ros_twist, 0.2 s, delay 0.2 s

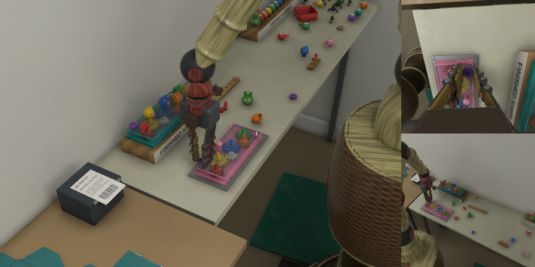R 546 120 57, -1 0 -100, 97 -26 -1, 23. Base. Camera 247 1080 931, 23 -75 -62, -96 -28 -2

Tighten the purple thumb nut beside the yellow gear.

twist: {linear: {x: 0.000, y: 0.000, z: 0.000}, angular: {x: -0.01, y: 0.00, z: -1.99}}
gripper: {position: 0.015}
cmd_vel: {linear: {x: 0.000, y: 0.000}, angular: {z: 0.00}}
